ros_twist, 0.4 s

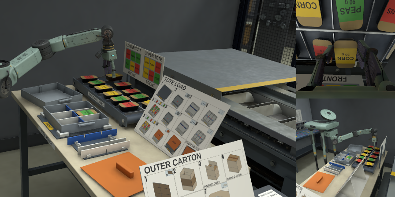R 871 91 958, 15 1 -99, -6 100 1, 58. Base. Camera -78 -1677 1549, 54 77 -34, 84 -54 9

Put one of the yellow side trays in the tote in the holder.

twist: {linear: {x: -0.185, y: -0.132, z: 0.024}, angular: {x: -0.02, y: 0.08, z: -0.03}}
gripper: {position: 0.054}
cmd_vel: {linear: {x: 0.000, y: 0.000}, angular: {z: 0.000}}
